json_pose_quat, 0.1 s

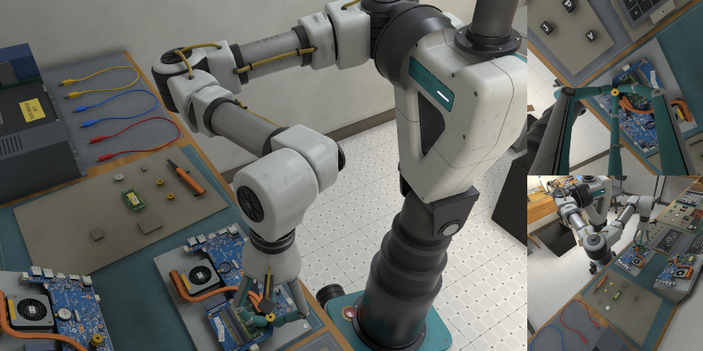R 381 137 43, 0 0 -100, 63 -78 0, 11, tips 0 -12 199, 10 6 199, -11 6 199. Base. Camera 492 487 694, -20 -71 -68, -96 28 0
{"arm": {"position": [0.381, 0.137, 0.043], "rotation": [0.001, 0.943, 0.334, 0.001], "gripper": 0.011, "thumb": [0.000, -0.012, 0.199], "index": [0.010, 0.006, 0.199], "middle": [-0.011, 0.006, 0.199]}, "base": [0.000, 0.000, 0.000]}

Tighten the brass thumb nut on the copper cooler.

{"arm": {"rotation": [0.000, 0.920, 0.391, 0.001], "gripper": 0.012, "thumb": [0.000, -0.013, 0.199], "index": [0.010, 0.007, 0.199], "middle": [-0.012, 0.007, 0.199]}}
